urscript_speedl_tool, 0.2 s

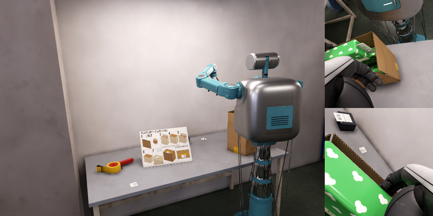R 774 417 1952, 13 97 -20, -53 23 81, 54, tips 15 12 124, 21 80 125, 4 81 125. L 448 294 1976, -36 91 18, -81 -40 42, 66, tips 15 -6 125, 21 -87 125, 4 -87 126. Base. Camera 1607, -1 21 98, 100 5 0

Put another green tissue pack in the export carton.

speedl(in_tool([0.001, 0.044, 0.198, 0.00, 0.00, 0.00]), a=5) # right
rq_move(152) # right
set_thumb([0.000, 0.000, 0.000]) # right
set_index([0.000, 0.000, 0.000]) # right
set_middle([0.000, 0.000, 0.000]) # right
speedl(in_tool([0.000, 0.000, 0.000, 0.00, 0.00, 0.00]), a=5) # left
rq_move(80) # left
set_thumb([0.000, 0.000, 0.000]) # left
set_index([0.000, 0.000, 0.000]) # left
set_middle([0.000, 0.000, 0.000]) # left
set_base([0.000, 0.000, 0.00])
